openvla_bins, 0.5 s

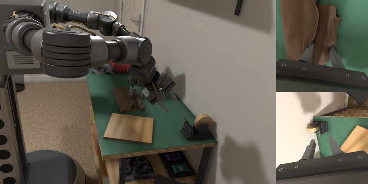R 121 45 881, 52 61 60, -75 66 -2, 40. L -12 23 1291, -19 89 41, 95 6 30, 48. Base. Camera 608, 8 -89 -44

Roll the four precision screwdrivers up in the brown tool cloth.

128 128 128 128 128 128 92 135 128 130 130 131 123 161 128 128 128
